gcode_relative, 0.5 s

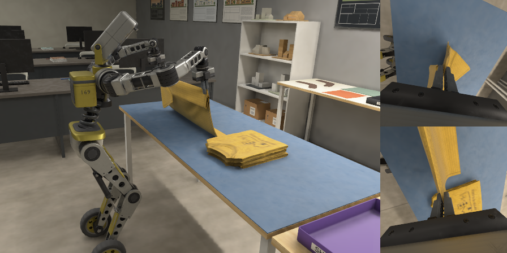R 510 -304 281, 19 1 -98, 98 2 19, 4. L 495 327 281, 20 0 -98, 98 2 20, 5. Base. Camera -315 -1735 646, 43 84 -32, 89 -45 3

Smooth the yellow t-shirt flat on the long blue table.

T1 G91 G1 X-1.7 Y-0.3 Z9.3 A-0.1 B-0.4 C0.1 S0.0
T2 G91 G1 X-0.6 Y-0.2 Z9.2 A0.0 B-0.7 C0.0 S0.0
